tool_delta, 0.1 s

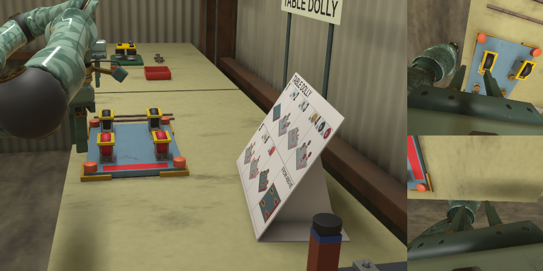R -237 327 889, 0 100 1, 43 1 -90, 42. L -327 323 1369, 0 100 0, 98 0 19, 42. Base. Camera 495, 1 33 94, 100 -2 0

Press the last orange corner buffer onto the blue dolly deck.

R497510496499499500500 L500500501500500500500 B500500500
